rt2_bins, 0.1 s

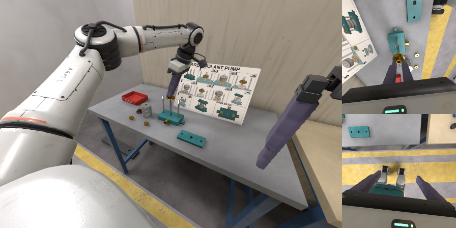R 318 -61 242, 0 0 -100, 0 -100 0, 128. L 551 393 164, -6 34 -94, -98 -17 0, 18. Base. Camera 138 56 406, 64 52 -57, 63 -78 0

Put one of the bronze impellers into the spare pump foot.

0 128 128 128 128 128 128 0 127 128 126 128 128 128 239 128 128 128
